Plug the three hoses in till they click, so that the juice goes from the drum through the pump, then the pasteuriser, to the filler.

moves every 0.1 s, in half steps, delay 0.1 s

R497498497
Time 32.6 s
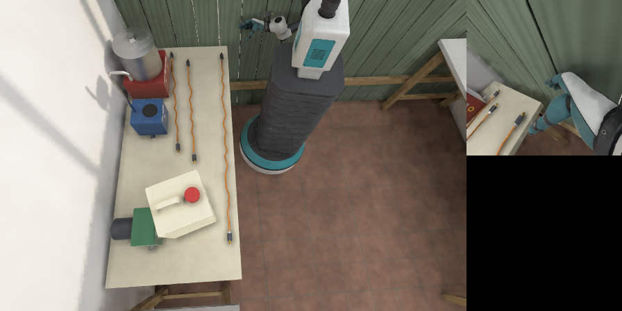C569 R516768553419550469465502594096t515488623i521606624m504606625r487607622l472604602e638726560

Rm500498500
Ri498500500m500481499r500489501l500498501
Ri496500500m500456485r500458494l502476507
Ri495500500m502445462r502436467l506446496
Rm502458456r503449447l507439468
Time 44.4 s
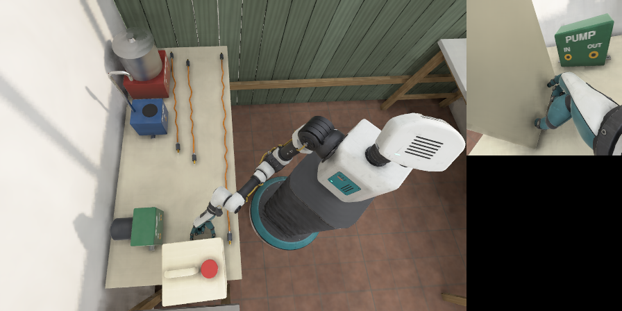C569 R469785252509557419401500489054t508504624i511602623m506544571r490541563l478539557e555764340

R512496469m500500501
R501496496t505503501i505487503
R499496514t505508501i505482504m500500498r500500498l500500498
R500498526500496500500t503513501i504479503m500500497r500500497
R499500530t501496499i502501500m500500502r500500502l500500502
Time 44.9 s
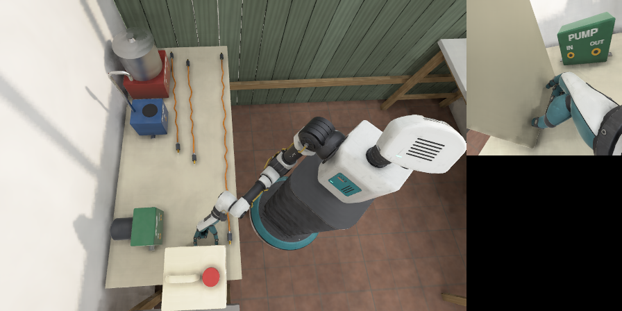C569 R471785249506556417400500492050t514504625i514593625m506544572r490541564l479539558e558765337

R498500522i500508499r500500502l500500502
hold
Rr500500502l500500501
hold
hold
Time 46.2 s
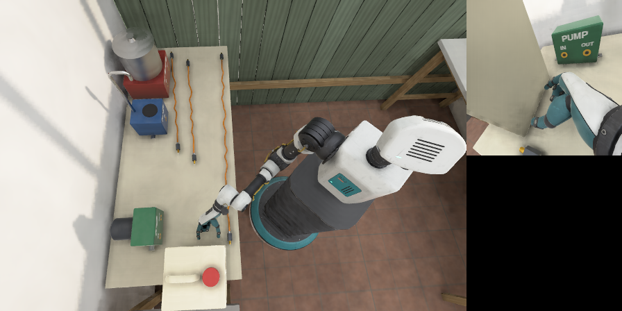C569 R475783257508561421400502492046t515505625i515589626m506544574r490541566l479539559e560764346

R573490518518502487500t499508499i499494499m500500501l500500501
R558494511514502488500t500501500i500495500
R535496505511500493500t500512499i501487499m500500498r500500498l500500498
Rt500502500i500496500m501500500r501500500l501500500
Rt500503500i500497500m500500501
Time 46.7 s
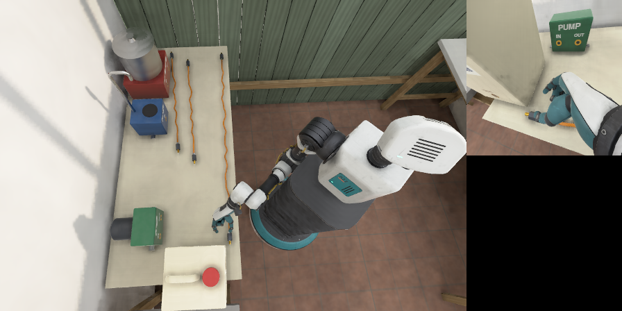C569 R491781262512571431401512496028t515517624i515576626m506544574r490541566l478539559e573766343

Rt501509499i501489498m500499500r500499500l501500500
Rt500499500i500499500m499500500r499500500l500500501
Rt500499500
R503498500i499506501m500500501 B501501499
B502502498
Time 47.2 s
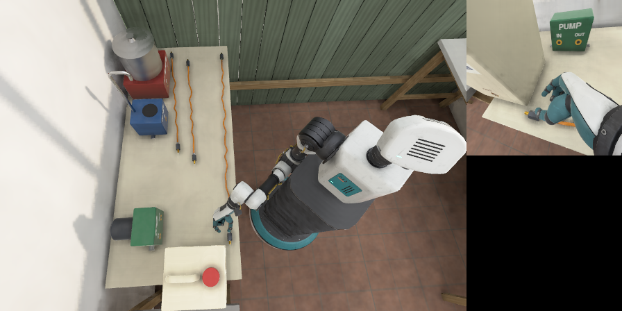C569 R491782262513572431401513495019t515522624i516570625m506543574r490540566l479539560e572766343

R502498501 B502503498
R502498501 B502504497
R502498504500498500500 B503504496
R502498504 B504505496
R501498506500498500500 B505506495
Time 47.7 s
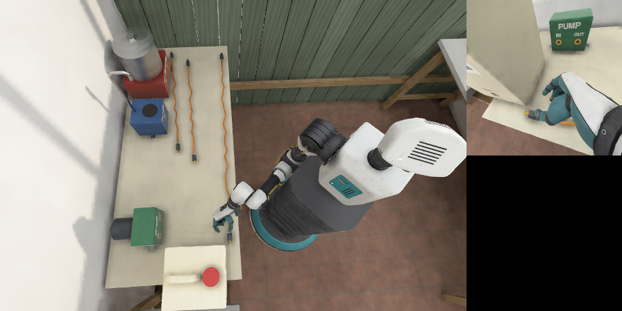C569 R491782262512572431401513496022t515521624i515573625m506543575r490540566l479539560e573766343

R502498504500498500500 B505506494
R502496504500496500500 B505507494
R502498507 B506508494
R502498510500498500500 B507508493
R504498508500496500500 B507509492
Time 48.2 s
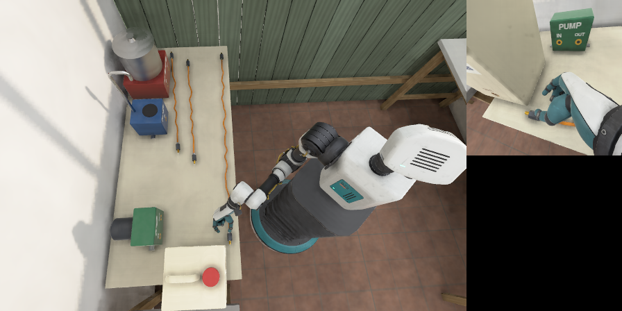C569 R491782262513571431401513495022t515521624i515573625m506543575r490540566l479539560e573765343

R501498508 B507510492
R502498510500496500500 B508510491
R504498508500496500500 B508510491
R501498511500496500500 B508511490
R501498511500496500500 B509512490
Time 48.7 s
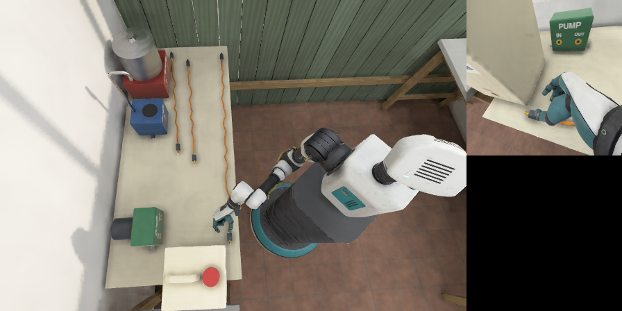C569 R491782262513571431401513495022t515521624i515573625m506543575r490540566l479539560e573764343

R504498511500496500500 B510512490
R502498510500496500500 B510512489
R501498511500496500500 B509512489
R503498512500496500500 B509513489
R504496514500494500500 B510513489
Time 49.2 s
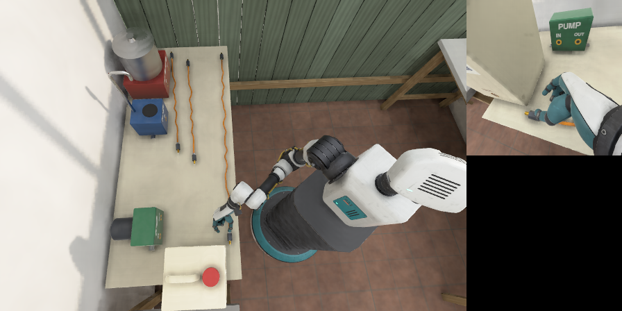C569 R491782262512571431401513496022t515521624i515573625m506543575r490540566l479539560e573762344

R503496512 B511513489
R500498513500496500500 B511513488
R501500511500494500500 B510514488
R503498512502494501500 B510514489
R504498514502496501500 B511513488
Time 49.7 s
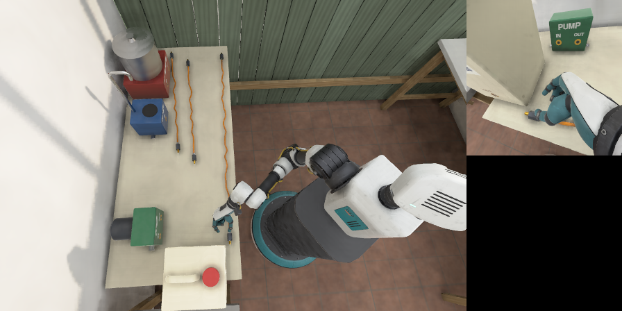C569 R490782262512571431401513495022t515521624i515573625m506543575r490540566l479539560e573758345

R503498512500496500500 B511513488
R500498513500494500500 B510513489
R503498512500494500500 B510513489
R503496512500496500500 B510513488
R501496511500496500500 B510513489
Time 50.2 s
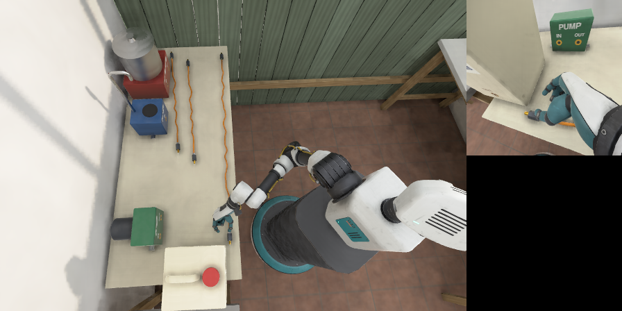C569 R491782263512571431401513495022t515521624i515573625m506543575r490540566l479539560e573753346

R503498512500496500500 B510513489
R502498510500496500500 B509512489
R502498510501496498500 B509512490
R501498511500496500500 B509512490
R501498511500496500500 B508511490
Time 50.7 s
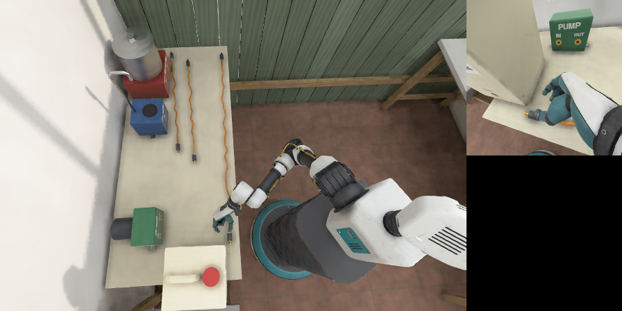C569 R491782262512571431401513496022t515521624i515573625m506543575r490540566l479539560e573747347

R502498510500496500500 B508510491
R502498510500496500500 B508510492
R501498508500496500500 B507509492
R501498506500496500500 B507509492
R501498506 B507508493
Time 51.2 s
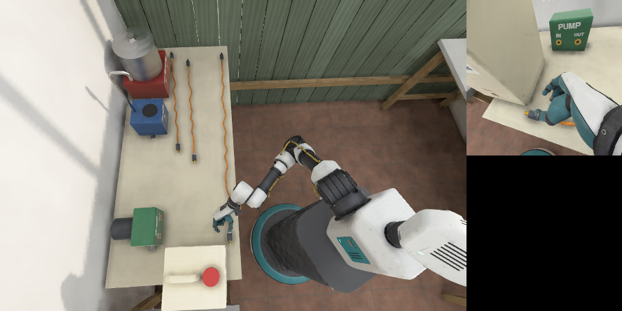C569 R491782263513571431401513495022t515521624i515573625m506543575r490540566l479539560e573741347

R501498506500498500500 B506508493
R501498506 B505507494
R503498505500498500500 B505506495
R502498504500496500500 B504506495
R499498504 B504505495
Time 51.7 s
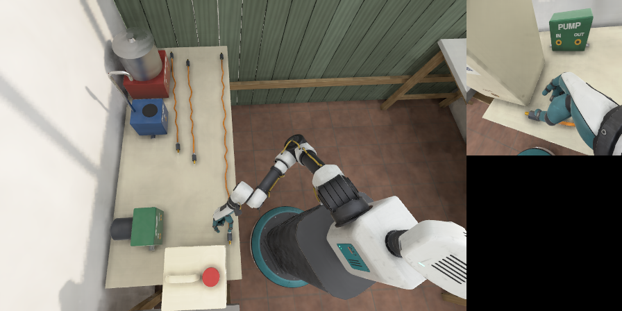C569 R491782262512571431401513496022t515521624i515573625m506543575r490540566l479539560e573737347

R502498501 B503504496
R502498501 B503503497
R502498501 B502503498
R500498500
B501501499
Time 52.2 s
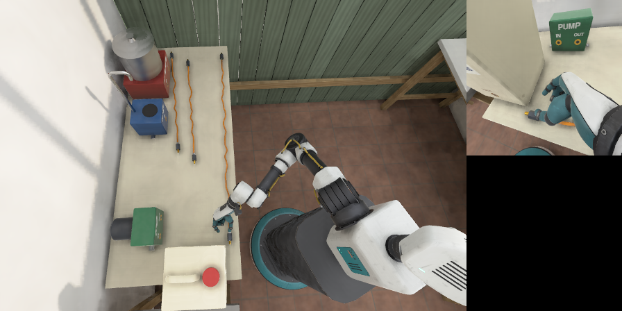C569 R491782263512571431401513496022t515521624i515573625m506543575r490540566l479539560e573734347

R501498498500498500500
hold
hold
hold
R517498485507500495500
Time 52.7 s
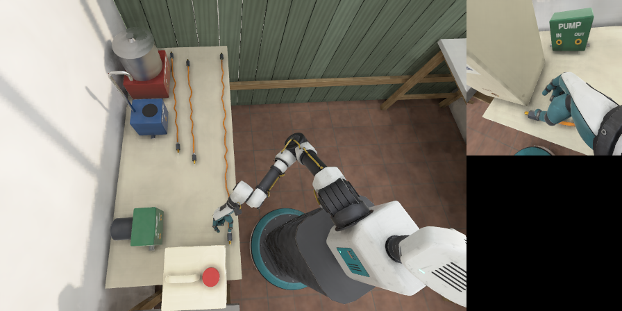C569 R491782263513571431401513495022t515521624i515573625m506543575r490540566l479539560e572733347

R533500475512498489500
R533508475512498489500
R524516483506498492500
R513522490504500495500
R504526495
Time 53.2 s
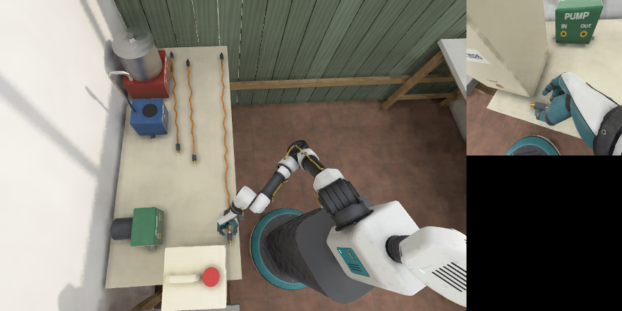C569 R497784259518574436402520495022t515521624i515573625m506543575r490540566l479539560e577741341

R500528497
R500528497
R500530497
R500532497
R500530497
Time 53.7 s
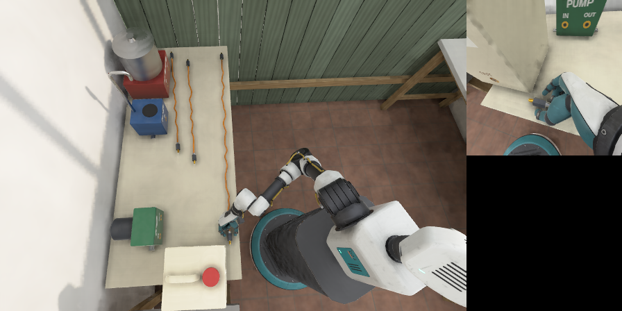C569 R498792258519575436402521496022t515521624i515573625m506543575r490540566l479539560e581747334

R501524498
R501514498
hold
Ri498503500
Ri498504501
